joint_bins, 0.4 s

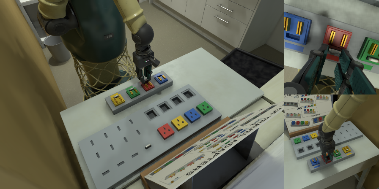R joints 158 -12 24 125 2 -31 27, 531 14 80, -1 0 -100, -3 -100 0, 24. Torso joints 443. Camera 1062 -315 705, -55 32 -77, 55 84 -4

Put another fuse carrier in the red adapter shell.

125 127 128 129 128 132 128 1 128
